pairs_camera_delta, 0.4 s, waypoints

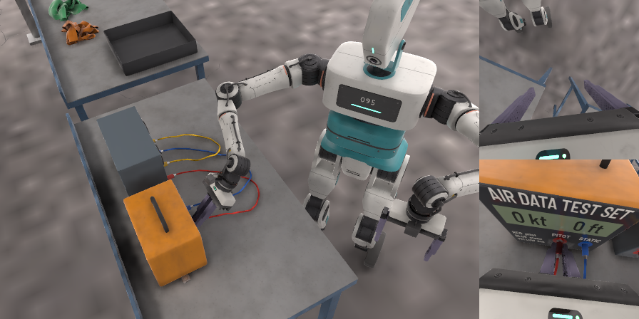R -146 209 1379, -55 74 39, -46 -66 60, 15. L 463 246 1150, 5 66 75, 88 33 -35, 128. Base. Camera 2093, -5 -66 -75

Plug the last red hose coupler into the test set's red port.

R: position x=-23 y=+5 z=-5 rotation rx=-1.1 ry=-1.5 rz=+1.3 grip=-15 | L: position x=-1 y=+1 z=+0 rotation rx=+0.1 ry=+0.1 rz=+0.0 | base forward=+0 left=+0 turn_left=+0.0
